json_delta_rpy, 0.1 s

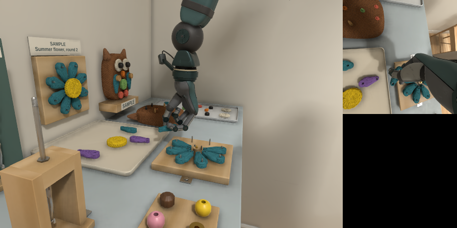R 497 145 57, 29 53 -79, -37 -70 -61, 0, tips 45 52 116, 21 42 63, 5 40 109. Base. Camera 154 565 259, 60 -75 -29, -78 -63 3

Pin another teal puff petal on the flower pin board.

{"arm": {"position": {"x": -24.6, "y": -9.0, "z": -0.4}, "rotation": {"roll": 0.0, "pitch": 0.0, "yaw": 3.3}}}
